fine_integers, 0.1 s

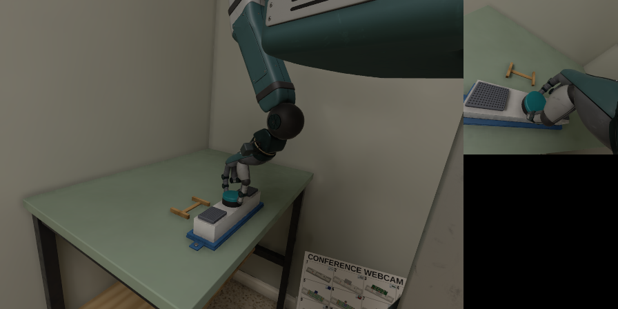R 346 56 875, -1 8 -100, 100 1 -1, 29, tips 16 18 124, 17 78 125, 6 45 63. Base. Camera -107 387 1133, 79 -55 -26, -55 -83 8
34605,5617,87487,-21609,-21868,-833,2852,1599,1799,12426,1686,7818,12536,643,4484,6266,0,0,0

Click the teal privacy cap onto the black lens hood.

34696,5595,87779,-21562,-21875,-785,1349,1779,5640,11122,1993,3918,11213,641,4487,6255,-2,1,3
